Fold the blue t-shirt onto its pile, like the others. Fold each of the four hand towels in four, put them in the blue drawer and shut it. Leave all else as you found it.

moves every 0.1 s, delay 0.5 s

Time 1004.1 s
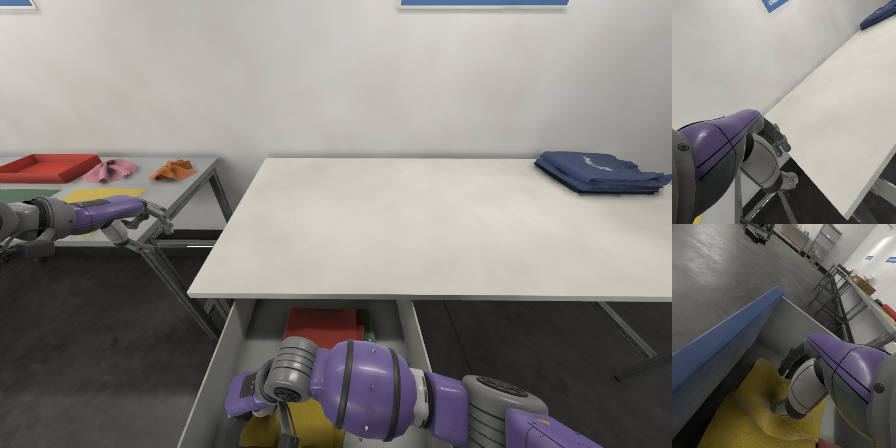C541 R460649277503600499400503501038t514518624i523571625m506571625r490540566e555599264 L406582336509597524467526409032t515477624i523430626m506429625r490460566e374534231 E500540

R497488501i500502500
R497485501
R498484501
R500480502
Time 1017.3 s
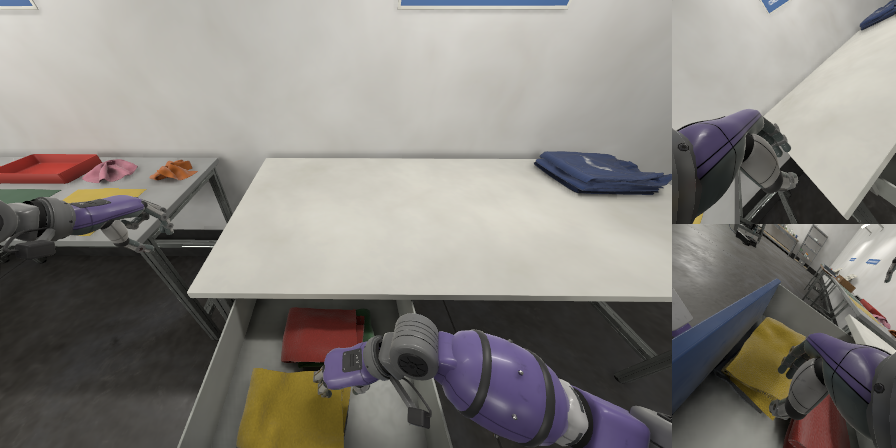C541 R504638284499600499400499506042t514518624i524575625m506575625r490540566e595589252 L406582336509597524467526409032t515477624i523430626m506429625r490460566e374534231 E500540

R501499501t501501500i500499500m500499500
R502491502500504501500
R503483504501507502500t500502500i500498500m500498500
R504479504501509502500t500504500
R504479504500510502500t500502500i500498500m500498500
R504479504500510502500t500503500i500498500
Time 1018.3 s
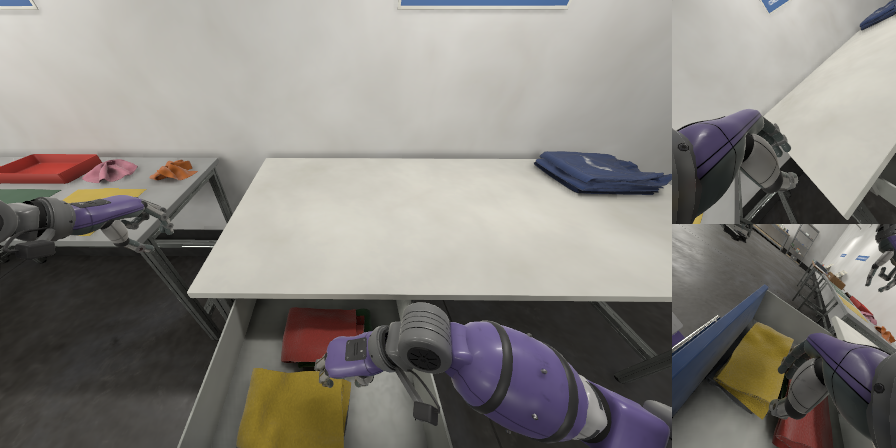C541 R505629286497600500401497517038t515521624i524574625m506574625r490540566e598587252 L406582336509597524467526409032t515477624i523430626m506429625r490460566e374534232 E500540

R505495507506517504500
R505496507506517504500
R505496507506518504500i500499500m500499500e499507481
R505496507506518504500
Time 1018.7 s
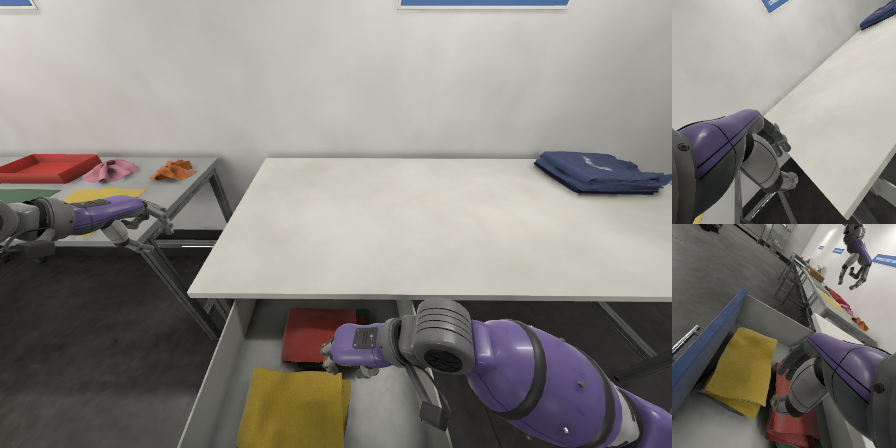C541 R507621288493600503406493533032t515525624i524572625m506572625r490540565e600586248 L406582336509597524467526409032t515477624i523430626m506429625r490460566e374534231 E500540

R505496507506517504500
R505496507505517503500
R505495507505517504500t500501500
R505495507506517504500
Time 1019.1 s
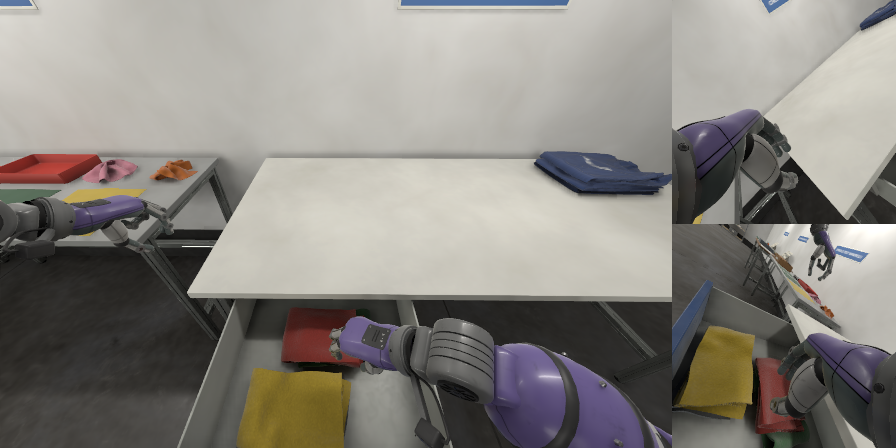C541 R509619292489599513418484555035t515522624i524572625m506572625r490540566e601588240 L406582336509597524467526409032t515477624i523430626m506429625r490460566e374534232 E500540

R505496507506518504500
R504496507506518503500
R504496507506517503500t500501500
R504496506506517504500i500499500
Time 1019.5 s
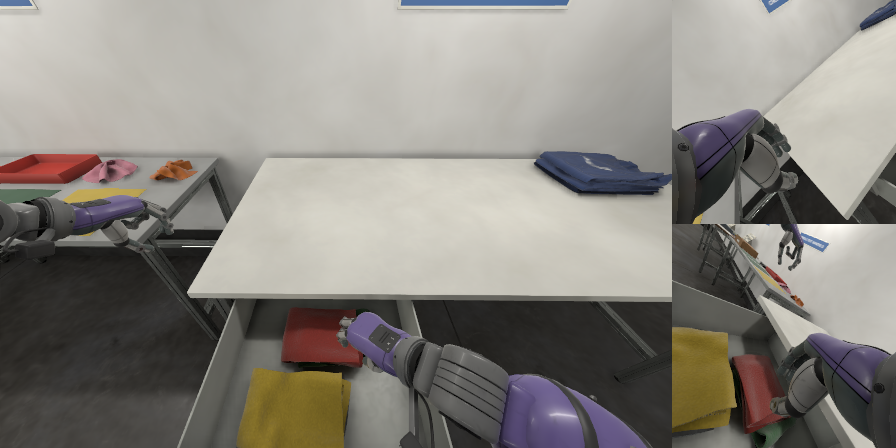C541 R512617295488596524436475572035t515522624i524571625m506571625r490540566e598593231 L406582336509597524467526409032t515477624i523430626m506429625r490460566e374534231 E500540

R504496507506517504500
R504495507505517503500e473512484
R504496507505518503500t500501500e471511485
R504496507506518503500t500500499m500499500
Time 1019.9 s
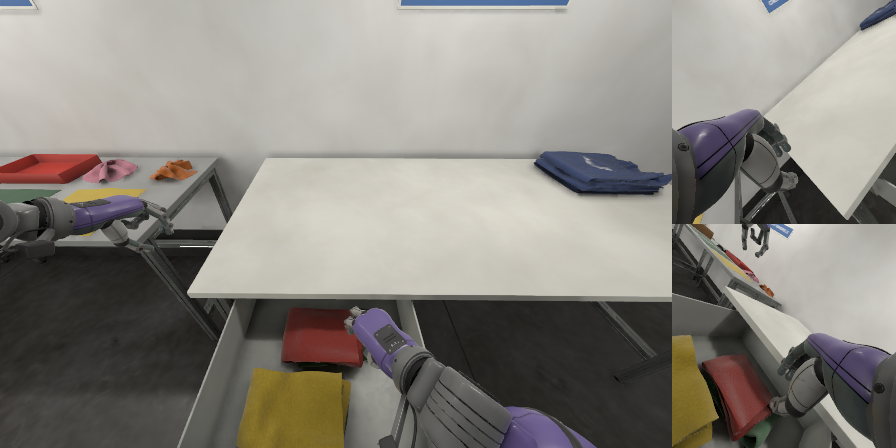C540 R514615299490593535458465584034t515522624i524571625m506571625r490540566e589600221 L406582336509597524467526409032t515477624i523430626m506429625r490460566e374534232 E500540

R504496507505516503500t500500499
R503497504503510502500t500499500
hold
Rt500500501
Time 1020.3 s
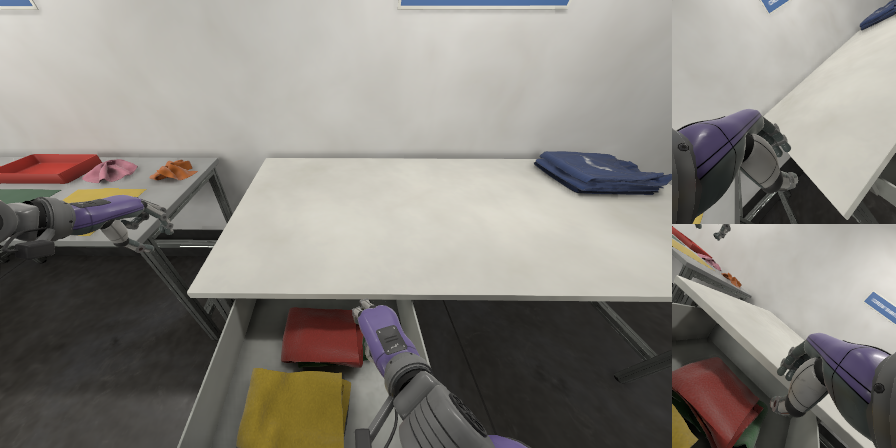C540 R516613302494590543479457588033t515523624i524570625m506571625r490540566e580604215 L406582336509597524467526409032t515477624i523430626m506429625r490460566e374534232 E500540

hold
B499501500
B493504500
B483509500
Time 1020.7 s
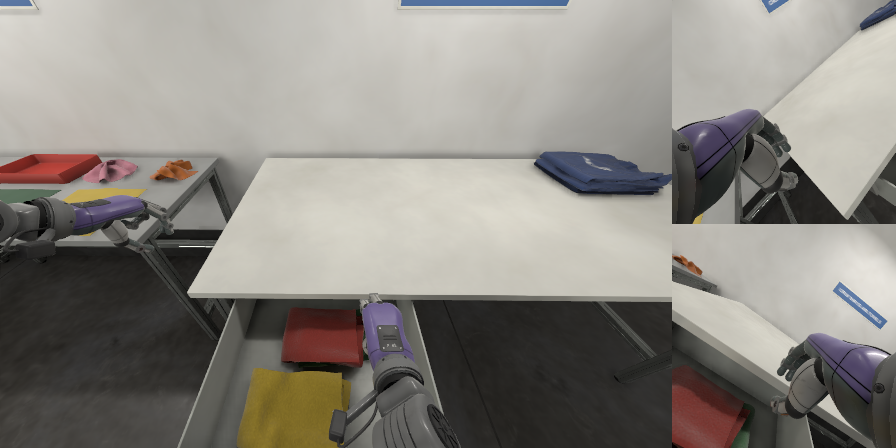C541 R518612304500587549500451587032t515523624i524570625m506570625r490540566e569607210 L406582336509597524467526409032t515477624i523430626m506429625r490460566e375534232 E500540

B471515499
R498499497501500500500 B460520499
B452525499
B446528499
B444529499
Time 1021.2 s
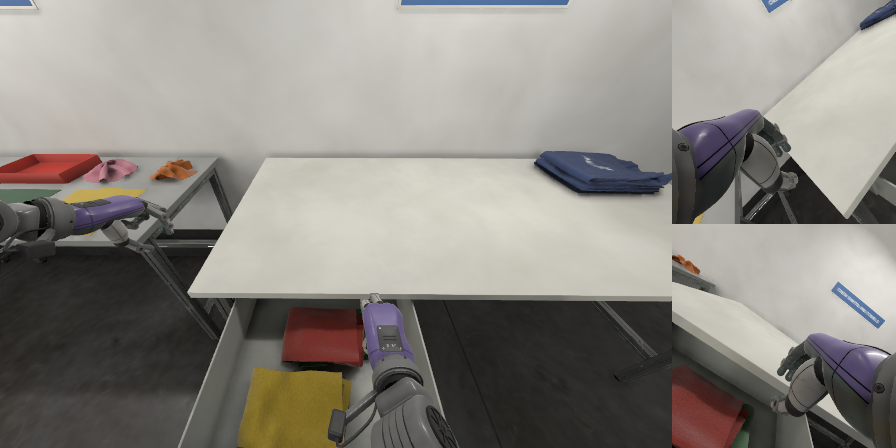C541 R517612304500587549500451587032t515523625i524570625m506570625r490540566e568607208 L406583336509597524466525409032t515477624i523430626m506429625r490460566e373534229 E500540

B444529499
B449527499
B455523499
B464518499
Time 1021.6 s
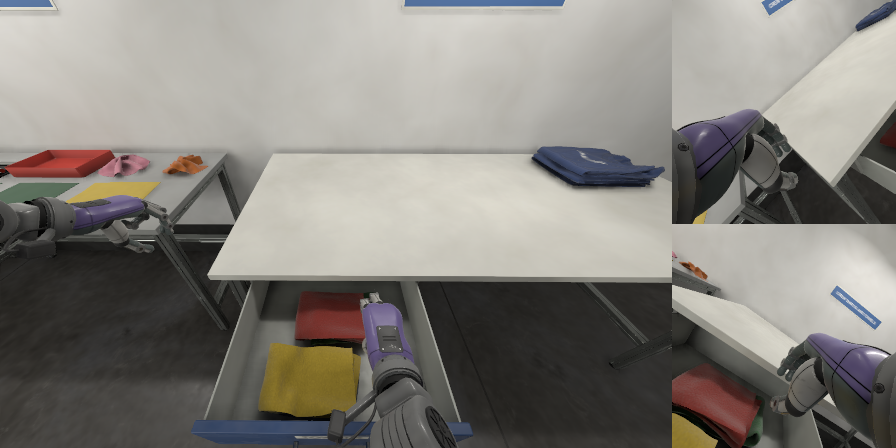C541 R517612304500587550500450587032t515523625i524570625m506570625r490540566e568607207 L406582336509597524467526409032t515477624i523430626m506429625r490460566e373534229 E500540

B474513500
B487507500
hold
hold
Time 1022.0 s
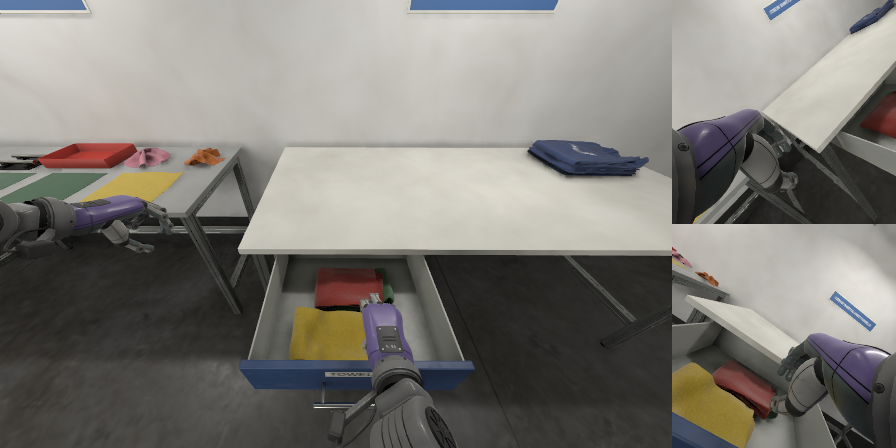C540 R517612304500587550500450587032t515523625i524570625m506570625r490540566e569607208 L406582336509597524467526409032t515477624i523430626m506429625r490460566e374534230 E500540

hold
hold
R500499499
hold
